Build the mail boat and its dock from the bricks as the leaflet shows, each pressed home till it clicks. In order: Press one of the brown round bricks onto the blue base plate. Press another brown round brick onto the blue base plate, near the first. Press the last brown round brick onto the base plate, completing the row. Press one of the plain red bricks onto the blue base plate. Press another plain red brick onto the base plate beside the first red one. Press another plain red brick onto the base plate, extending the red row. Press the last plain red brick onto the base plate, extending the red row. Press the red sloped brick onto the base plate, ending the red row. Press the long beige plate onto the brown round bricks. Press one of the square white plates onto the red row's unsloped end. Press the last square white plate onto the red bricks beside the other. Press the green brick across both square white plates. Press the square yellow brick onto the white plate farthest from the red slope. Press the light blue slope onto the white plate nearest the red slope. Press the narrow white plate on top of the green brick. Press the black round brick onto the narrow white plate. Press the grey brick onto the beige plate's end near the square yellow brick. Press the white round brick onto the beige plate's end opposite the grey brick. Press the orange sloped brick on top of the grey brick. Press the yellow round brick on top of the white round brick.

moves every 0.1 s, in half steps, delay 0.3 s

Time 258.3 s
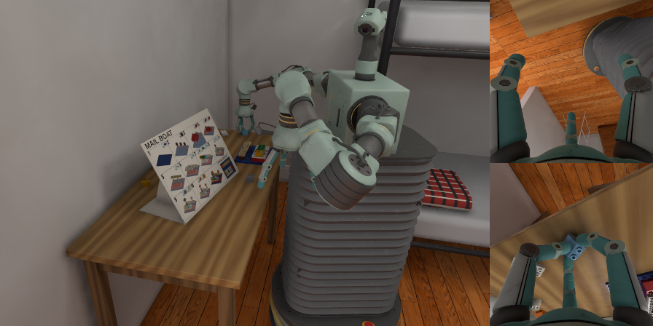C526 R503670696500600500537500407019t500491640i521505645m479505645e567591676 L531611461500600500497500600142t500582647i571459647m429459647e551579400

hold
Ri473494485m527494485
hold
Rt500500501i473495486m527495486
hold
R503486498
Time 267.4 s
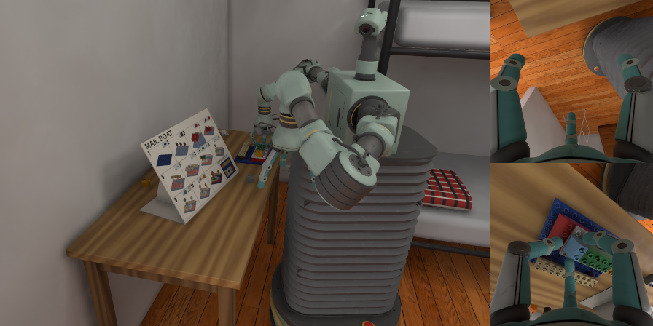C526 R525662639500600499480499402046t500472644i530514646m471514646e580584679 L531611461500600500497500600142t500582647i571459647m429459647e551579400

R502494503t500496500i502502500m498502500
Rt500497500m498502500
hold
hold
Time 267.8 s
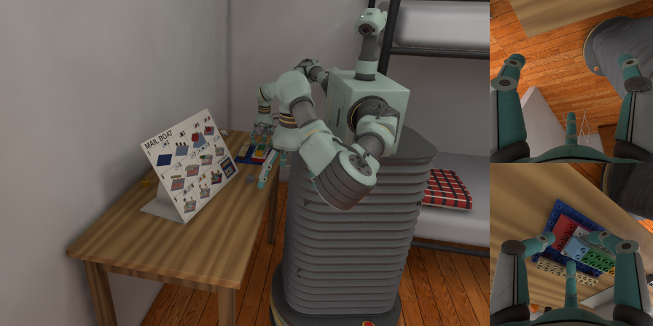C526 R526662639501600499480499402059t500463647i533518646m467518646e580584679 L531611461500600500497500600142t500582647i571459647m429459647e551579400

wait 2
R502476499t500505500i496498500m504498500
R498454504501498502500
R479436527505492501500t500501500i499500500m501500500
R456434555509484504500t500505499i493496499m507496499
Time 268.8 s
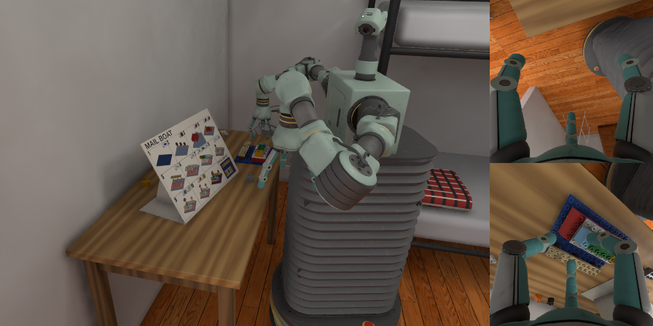C526 R522653644499600502484502401051t500466646i529517646m471517646e582582679 L531611461500600500497500600142t500582647i571459647m429459647e551579400

R388504637525464503500e436520487
R388504637525464503500t500499500
R393504632527466502500
R398504626527468502500
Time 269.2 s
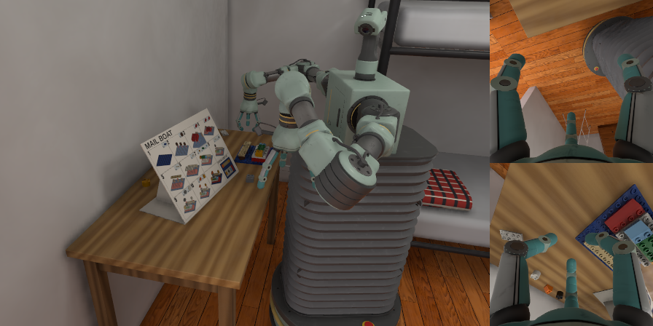C526 R505651664496599513502513401051t500466647i529517647m471517647e575584678 L531611461500600500497500600142t500582647i571459647m429459647e551579400

R409508613524470502500
R420512599522474501500
R434522581519478500500
R449528563514484501500
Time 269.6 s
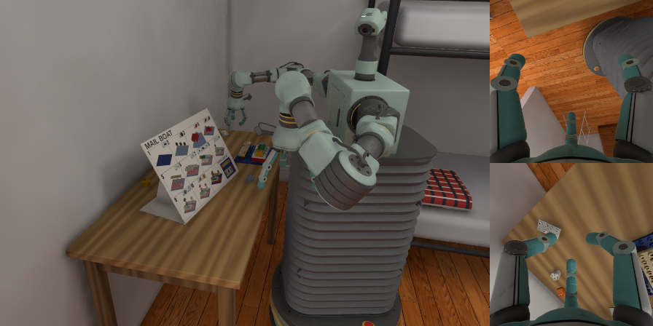C526 R488652685492597524520525405053t500465647i530517647m470517647e564588675 L531611461500600500497500600142t500582647i571459647m429459647e551579400

R466532541510488501500
R481530523
R492522510505496501500
hold
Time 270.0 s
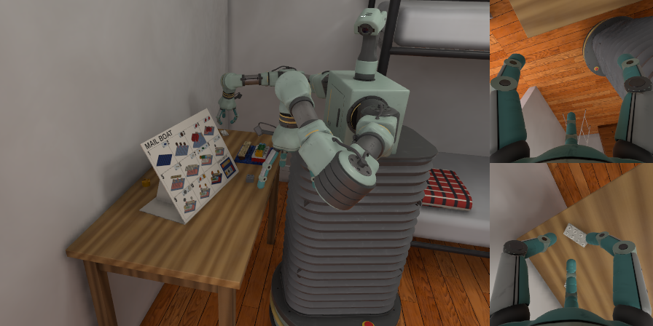C526 R477655698489594531530533411053t500465647i530517647m470517647e554592671 L531611461500600500497500600142t500582647i571459647m429459647e551579400

hold
R502498499
hold
hold
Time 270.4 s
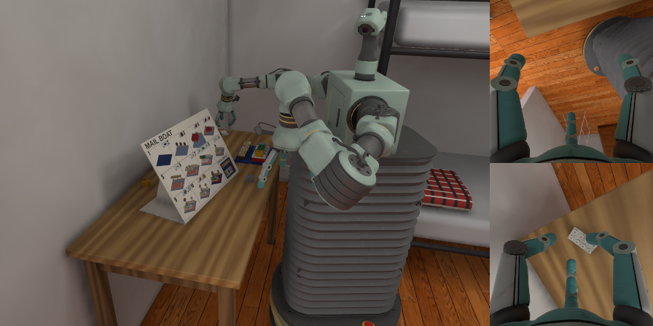C526 R475659701488594533532535412053t500465647i530517647m470517647e551594669 L531611461500600500497500600142t500582647i571459647m429459647e551579400

R503516501
R503534501
R501550502
R500552500498500501500
R502544499
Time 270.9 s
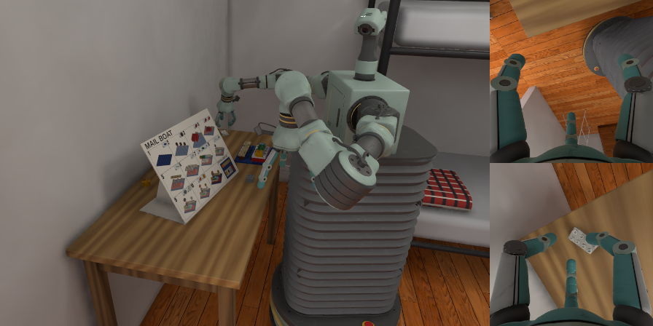C526 R475659701488593534532536412053t500465647i530517647m470517647e552594669 L531611461500600500497500600142t500582647i571459647m429459647e551579400

R502532499
R503520498
R502508499
hold
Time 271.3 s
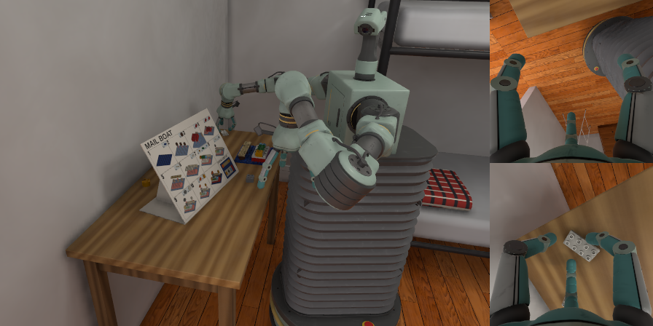C526 R475668701488594533532535412053t500465647i530517647m470517647e550598668 L531611461500600500497500600142t500582647i571459647m429459647e551579400

Rt500504500i496499500m504498500
Rt500512500i489495500m511494500
Rt500512500m511494500
Rt500512500i489494500m511494500
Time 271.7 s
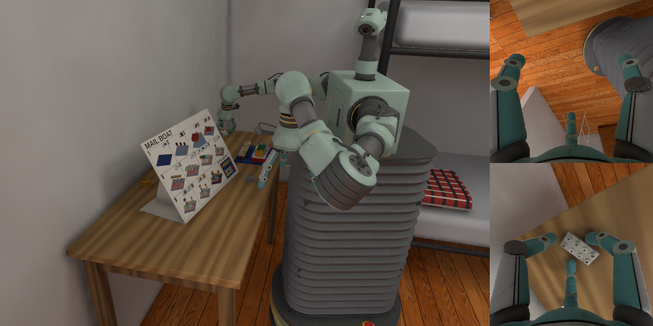C526 R475670701487594533532535412052t500465647i530516647m470517647e550599668 L531611461500600500497500600142t500582647i571459647m429459647e551579400

Rt500502499i499499499m502500499
Rt500502498i495498497m506498497
Rt500501498i494498497m506498496
Rt500504499i492497498m508497497
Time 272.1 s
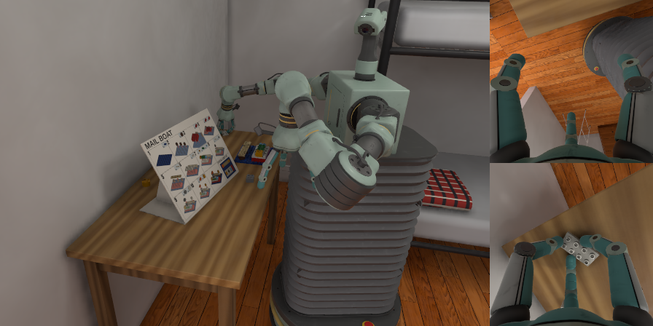C526 R475670701487594533532535412030t500478647i521511647m479511647e550599667 L531611461500600500497500600142t500582647i571459647m429459647e551579400

Rt500504499i492497497m509497497
Rt500504499i491497497m510497497
Rt500503499i490497496m511496496
Rt500503499i488496496m512496496
Rt500503499i487496495m513496495
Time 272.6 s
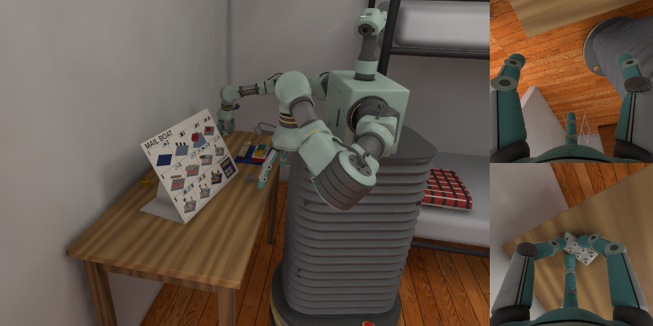C526 R475670701487594533532535412024t500483645i520509646m481508646e550599667 L531611461500600500497500600142t500582647i571459647m429459647e551579400

Rt500503498i486496494m514496494
Rt500503498i485496493m515496493
Rt500502499
hold
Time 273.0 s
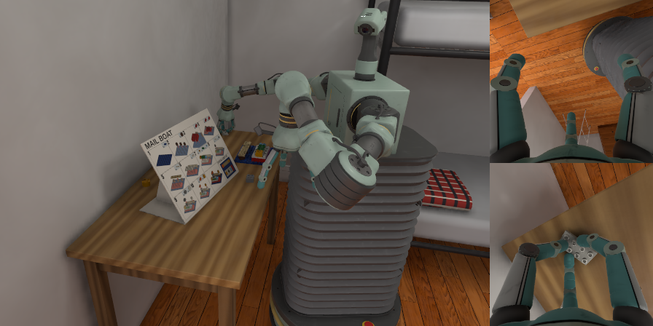C526 R475671701488594533532535412020t500486643i520507646m481506646e550599667 L531611461500600500497500600142t500582647i571459647m429459647e551579400

hold
hold
hold
hold
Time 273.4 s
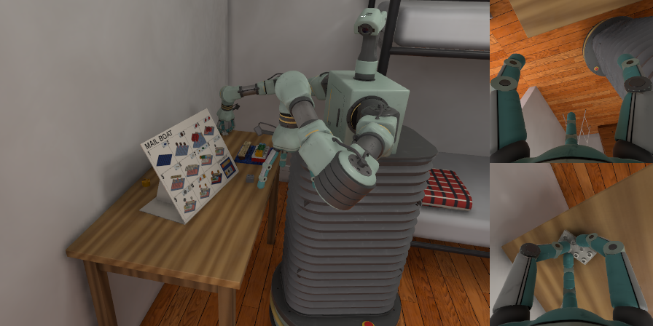C526 R475671701487594533532535412018t500489642i520506645m481505646e550599667 L531611461500600500497500600142t500582647i571459647m429459647e551579400

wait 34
R502492499
R502486499
R502470496
R505450492
R514420480500502500500
R524398462500506500500
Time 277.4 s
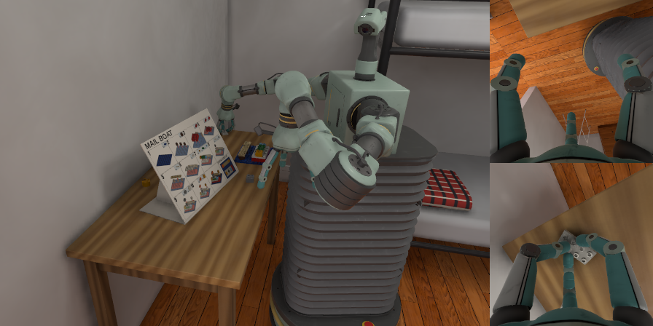C526 R475670701487594533532535412018t500489642i520505645m481505646e550599668 L531611461500600500497500600142t500582647i571459647m429459647e551579400

R548400429498514501500
R567418394497522499500
R586448367497528499500
R595470355497530499500
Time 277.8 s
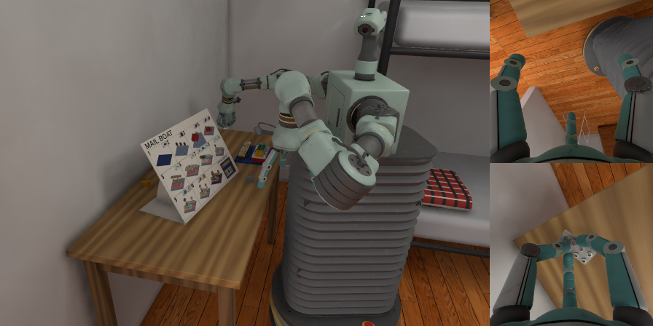C526 R477658698488594533531535412018t500489642i520505645m481505645e553595670 L531611461500600500497500600142t500582647i571459647m429459647e551579400

R598486348497532499500e529476513
R600492347497532499500e516484507
R600496344496534498500
R601496346496534498500
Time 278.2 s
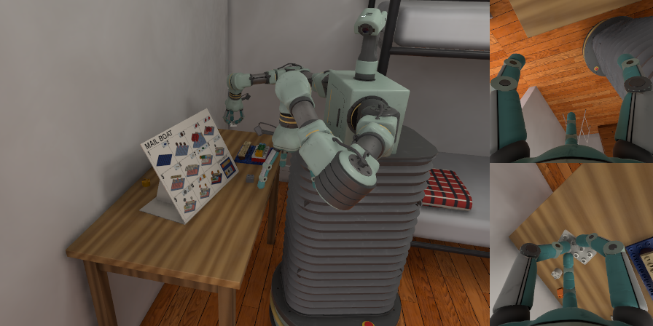C526 R489650678492594533518534408018t500489642i520505645m481505645e562589674 L531611461500600500497500600142t500582647i571459647m429459647e551579400

R597496351496532498500
R592498358497530499500
R584500372499528498500
R575506388499524498500
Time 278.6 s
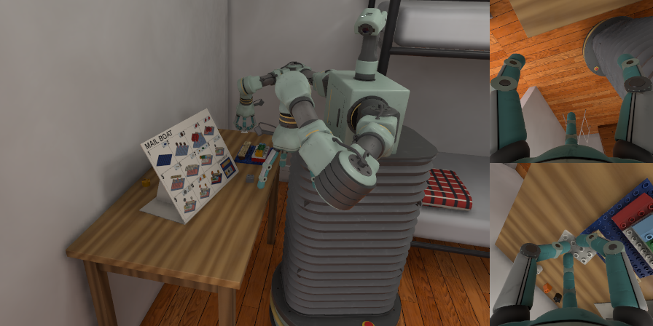C526 R505649654497594533501533406018t500489642i520505645m481505646e564587675 L531611461500600500497500600142t500582647i571459647m429459647e551579400

R561514407499520498500
R549522426499516498500
R535528449
R521528469500506500500
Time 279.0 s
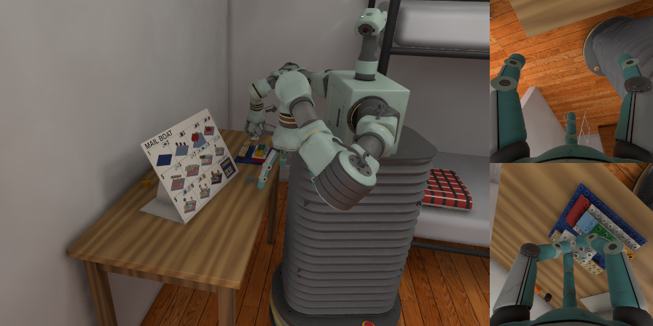C526 R518650634502594533488533406018t500489642i520505645m481505645e558587673 L531611461500600500497500600142t500582647i571459647m429459647e551579400

R512522486500504500500
R506514494
hold
R502502499
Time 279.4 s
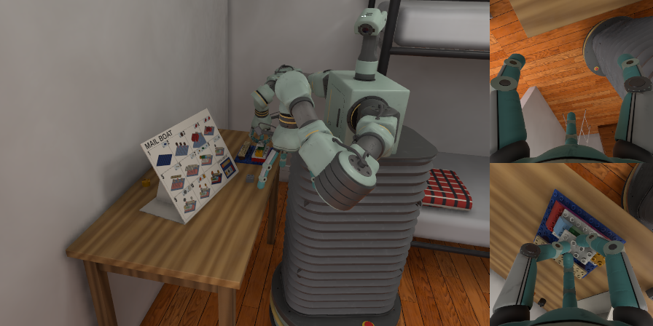C526 R523654626504594533483533407018t500489642i520505645m481505645e551590670 L531611461500600500497500600142t500582647i571459647m429459647e551579400

hold
hold
hold
hold
hold
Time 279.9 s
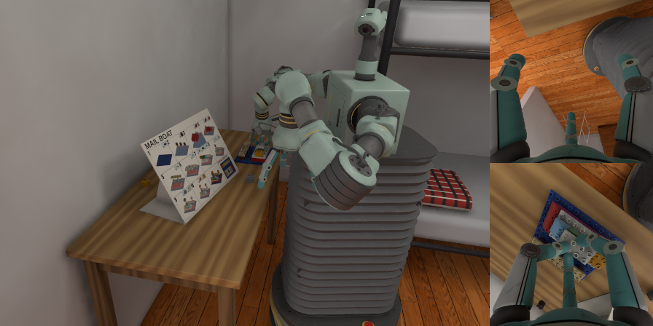C526 R523656626505594533482533407018t500489642i520505645m481505645e551591669 L531611461500600500497500600142t500582647i571459647m429459647e551579400

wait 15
R501500502498500497500
R499504503497500495500
R499508503
R498508501
R500506500
hold
hold
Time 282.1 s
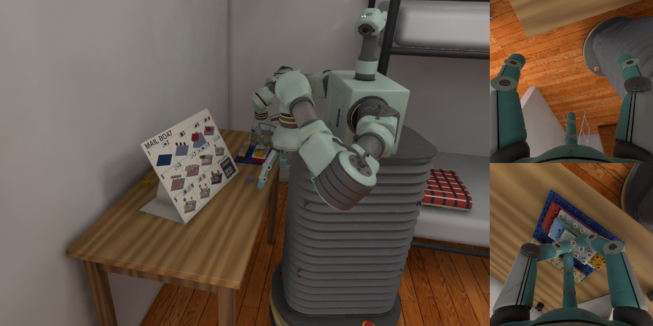C526 R523656626506595531482532407018t500489642i520505645m481505645e551591669 L531611461500600500497500600142t500582647i571459647m429459647e551579400

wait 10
R503506501
R504514502
R504520502i485498494
R505526504
R506528506
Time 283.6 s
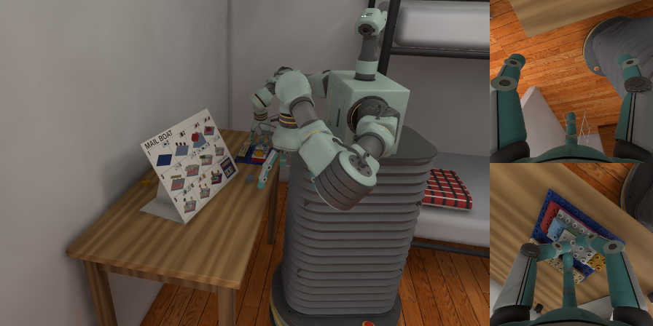C526 R523657626507595531483532407018t500489642i520505645m481504645e551591669 L531611461500600500497500600142t500582647i571459647m429459647e551579400

R506528506
hold
Rm515502496
hold
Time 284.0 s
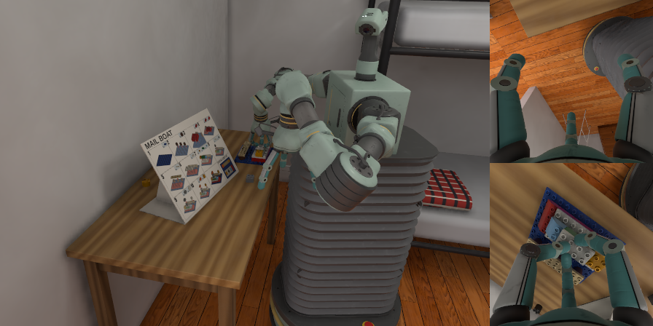C526 R523659626506595531482532407017t500489642i520502644m481501644e551593669 L531611460500600500497500600142t500582647i571459647m429459647e551579400

hold
R504506507
R503494505i486500496m514500496
R502490503t500495502i491502498m509503498
R501490502t500486504i500507501m500508501
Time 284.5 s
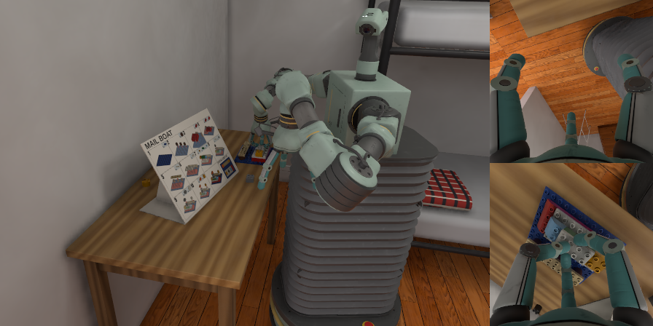C526 R523659626506595531482532407018t500489642i520501643m480500643e551593669 L531611460500600500497500600142t500582647i571459647m429459647e551579400

Rt500481504i507511502m492511502
R501494497t500482504i508512502m491512502
Rt500491502i508510502m491511502
R502496496i503505501m497506501
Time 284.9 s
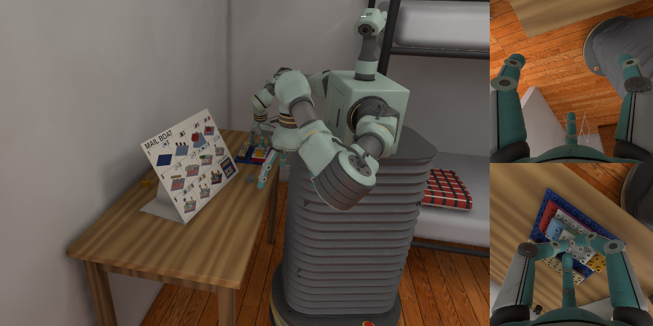C526 R523658626507595531482532407023t500482644i520505644m480504644e551592669 L531611461500600500497500600142t500582647i571459647m429459647e551579400

R502494496m500502500
R502492496i499500500
R501490497t500501500m501499500
R502488499
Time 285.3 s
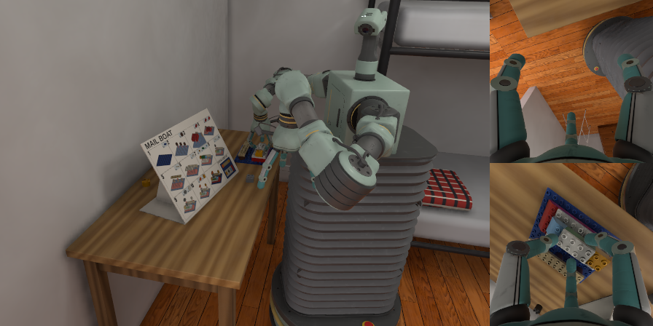C526 R523658626507595531482532407048t500468647i528516646m472516647e550592669 L531611461500600500497500600142t500582647i571459647m429459647e551579400

R502488499
R503488501
hold
hold
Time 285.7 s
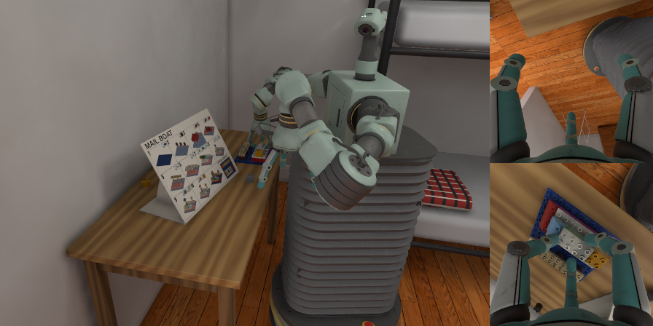C526 R522657625507595531483532407046t500469647i527516646m473516646e550591669 L531611461500600500497500600142t500582647i571459647m429459647e551579400

hold
hold
R497478495497500499500
R493456485494500501500
R482438466488500503500
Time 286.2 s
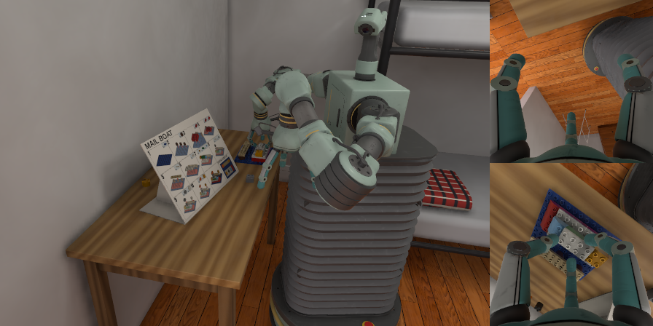C526 R523656625507595531483532407046t500469647i527516646m473515646e550591669 L531611461500600500497500600142t500582647i571459647m429459647e551579400

R475432450481500504500
R468442440480500505500
R468456440480500505500
R477482453483500503500
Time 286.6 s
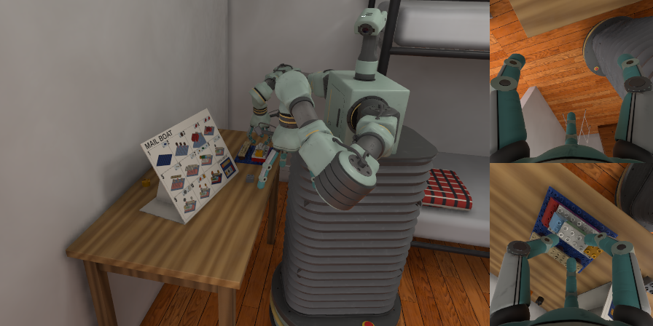C526 R521650622506596528482528406046t500469647i527516646m473515646e549588669 L531611461500600500497500600142t500582647i571459647m429459647e551579400

R486500469
R495508484494500501500
R499506494
hold
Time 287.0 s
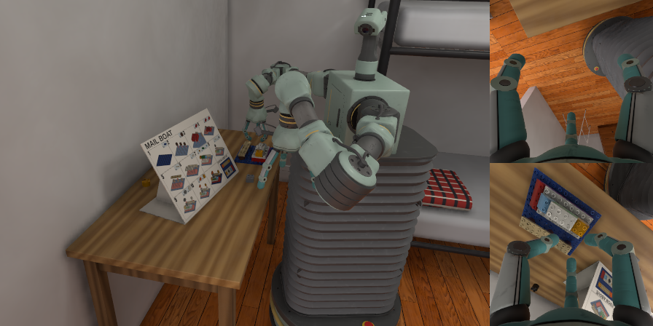C526 R516644613504598518482518403046t500469647i527516646m473515646e544585666 L531611461500600500497500600142t500582647i571459647m429459647e551579400

hold
hold
B500500501
B500499508
B499498521
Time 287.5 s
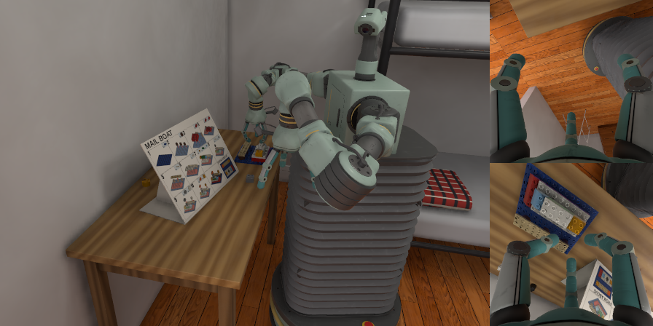C526 R515645612503599516482516403046t500469647i527516646m473515646e544586666 L531611461500600500497500600142t500582647i571459647m429459647e551579400

B498496536
B498495550
B498493562
B497492572
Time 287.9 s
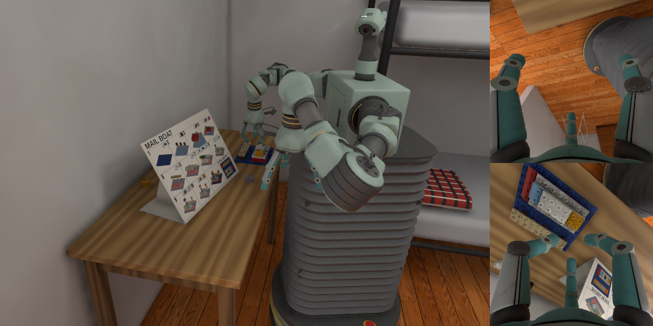C526 R513645609503599516485516402046t500469647i527516646m473515646e541587665 L533611459500600500493500600142t500582647i571459647m429459647e554579399

B497491577
B497492579
B497492578
B497492573
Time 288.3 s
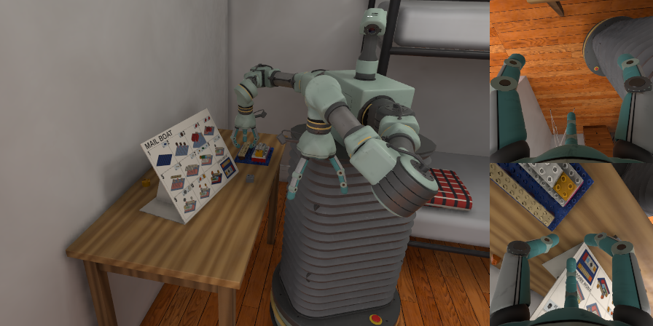C526 R502645595500599516503516401046t500469647i527516646m473515646e521587656 L549611450500600500475500597142t500582647i571459647m429459647e578579395

B498493564
B498494552
B499496539
B499497524
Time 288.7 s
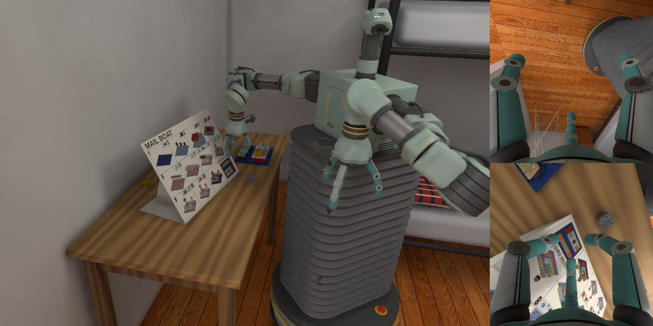C526 R492645576496599516523516404046t500469647i527516646m473515646e498587639 L569611444500600500456500590142t500582647i571459647m429459647e609579396

hold
R502498500
hold
hold
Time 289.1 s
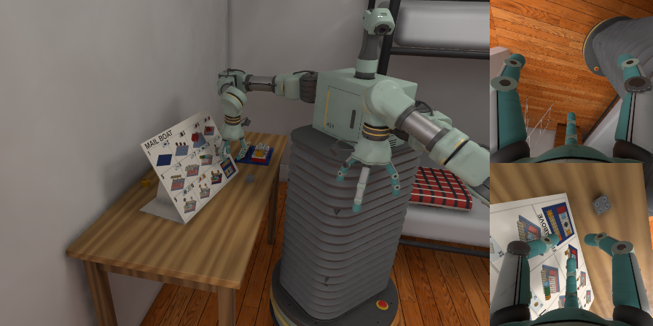C526 R489645566495599516533516407046t500469647i527516646m473515646e487587627 L578611443500600500447500585142t500582647i571459647m429459647e626579400

R502480510
R502462524
R501452558498498500500
R502456592496496498500
R502470630496494498500
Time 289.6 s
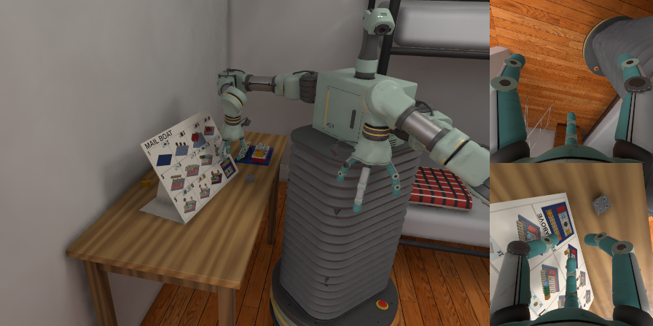C526 R489645566495599515533516407046t500469647i527516646m473515646e487586627 L578611443500600500447500585142t500582647i571459647m429459647e626579400

R503482654494494496500
R505492668494494496500
R503496672494492498500
R495500672494492498500
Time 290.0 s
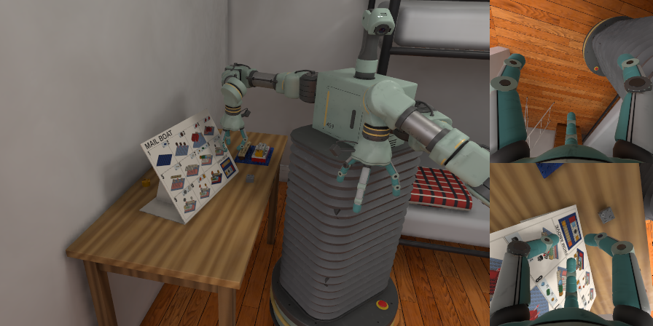C526 R489638578495599514534515407046t500469647i527516646m473515646e495582640 L578611443500600500447500585142t500582647i571459647m429459647e626579400

R483502670496492498500e651482587
R457510661494492498500e617492556
R428518649494492498500e573506533
R400528628494490498500e516512508
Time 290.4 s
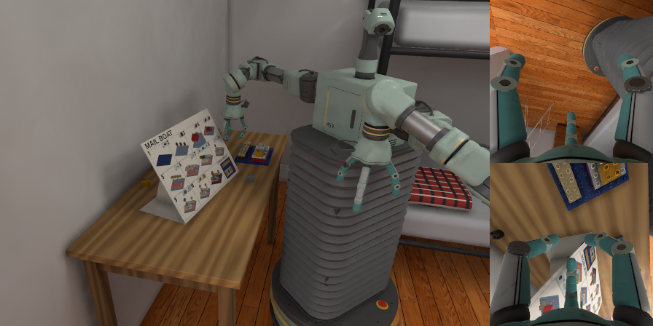C526 R489638604497599510538510408046t500469647i527516646m473515646e520579662 L578611443500600500447500585142t500582647i571459647m429459647e626579400

R378534610494490498500e472516490
R364536594494490498500e438514475
R355538586496492500500e417512461
R353538578496492500500
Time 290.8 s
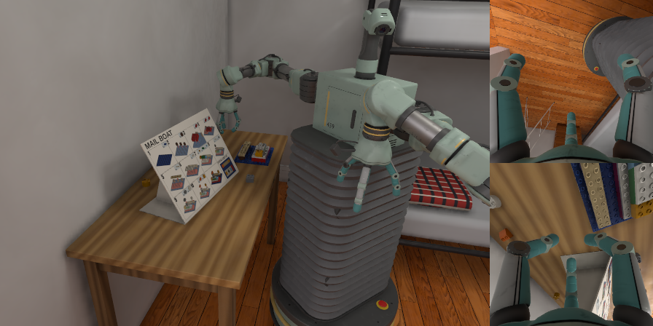C526 R480640628498600506542506409046t500469647i527516646m473515646e535578669 L578611443500600500447500585142t500582647i571459647m429459647e626579400

R353538570496492500500
R359532542496494500500
R368526506496494500500
R391518462498496502500
